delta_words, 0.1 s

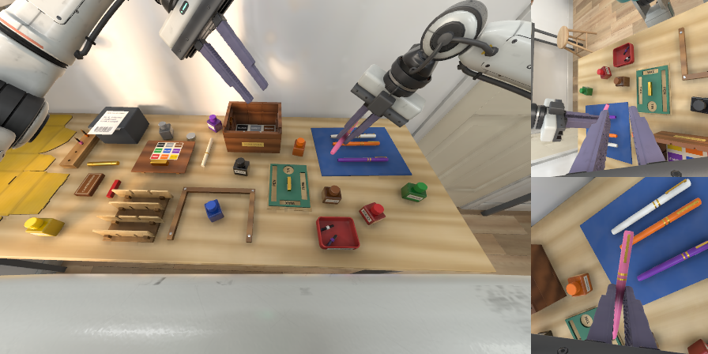R 221 345 368, -21 96 17, 76 27 -59, 12. L -22 192 337, 64 71 -30, -76 65 -9, 29. Base. Head 0 56. Camera 452, 0 83 56, 100 0 0

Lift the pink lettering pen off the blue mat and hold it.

R left 34 up 16 near 14 tipaway 6 ccw 21 tipleft 3 close 12 L right 0 B500500500 E499500
